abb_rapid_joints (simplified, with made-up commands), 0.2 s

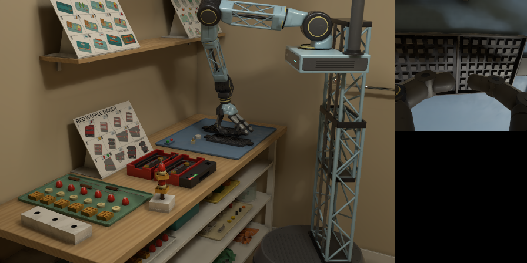R joints 5 78 -30 113 91 31 102, 438 -263 51, -12 6 -99, -86 49 14, 16, tips 0 -21 158, 30 125 157, 0 18 160, -30 125 157. Torso joints 842. Camera 612 2224 825, 0 -96 -29, -100 0 0
MoveAbsJ [5.1,78.2,-30.0,113.2,91.1,31.1,102.2], v10, fine, tool0;
g_MoveTo 16.1;
Set_thumb [0.0,-21.0,157.7];
Set_index [30.3,124.9,156.6];
Set_middle [0.0,18.4,160.1];
Set_ring [-30.3,124.6,156.7];
Set_torso [842.1];

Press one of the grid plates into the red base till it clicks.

MoveAbsJ [5.2,78.5,-29.8,113.0,91.5,30.9,101.9], v10, fine, tool0;
g_MoveTo 16.5;
Set_thumb [0.0,-21.2,157.5];
Set_index [30.3,124.9,156.7];
Set_middle [0.0,18.7,160.2];
Set_ring [-30.3,123.8,156.9];
